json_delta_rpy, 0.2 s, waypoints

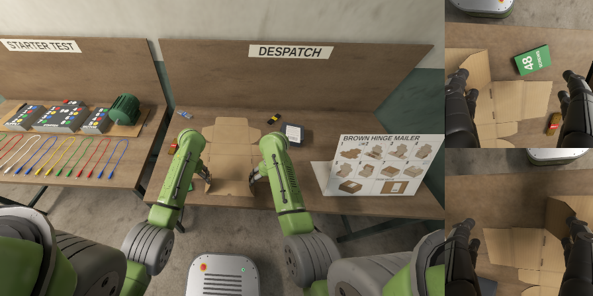R 452 -184 889, 1 -15 -99, 1 99 -15, 126, tips 18 -74 147, 18 78 145, -18 78 145, -18 -74 147. L 452 160 888, 0 15 -99, 0 99 15, 126, tips 18 74 147, 18 -82 143, -18 -75 147, -18 74 147. Base. Camera 106 4 1562, 61 3 -79, 5 -100 0

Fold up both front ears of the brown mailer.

{"right": {"position": {"x": -0.9, "y": 16.9, "z": -10.7}, "rotation": {"roll": -0.6, "pitch": 0.3, "yaw": 0.0}, "thumb": {"thumb_x": 0.0, "thumb_y": 0.1, "thumb_z": 0.1}, "index": {"index_x": 0.0, "index_y": -5.4, "index_z": 2.5}, "middle": {"middle_x": 0.0, "middle_y": -10.0, "middle_z": 3.7}, "ring": {"ring_x": 0.0, "ring_y": 0.2, "ring_z": 0.1}}, "left": {"position": {"x": -0.2, "y": -16.9, "z": -9.9}, "rotation": {"roll": 0.4, "pitch": 0.1, "yaw": 0.0}, "grip": 0.97, "thumb": {"thumb_x": 0.0, "thumb_y": 0.1, "thumb_z": -0.1}, "index": {"index_x": 0.0, "index_y": 9.9, "index_z": 3.9}, "middle": {"middle_x": 0.0, "middle_y": 0.1, "middle_z": -0.4}, "ring": {"ring_x": 0.0, "ring_y": 0.1, "ring_z": 0.0}}, "base": {"forward": 0.0, "left": -0.1, "turn_left": 0.0}}
